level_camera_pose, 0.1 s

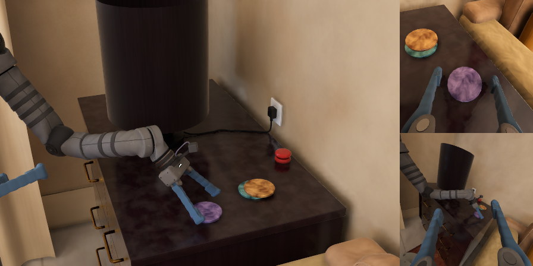R -389 566 889, 51 9 85, 79 -43 -43, 124. L 11 835 1152, 66 71 -24, -34 0 -94, 124. Camera 866, -1 46 89, 100 1 0
R403642472551509585579457457124 L503709538566571476466500406124

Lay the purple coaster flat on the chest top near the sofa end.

L503711538566571476466500406124
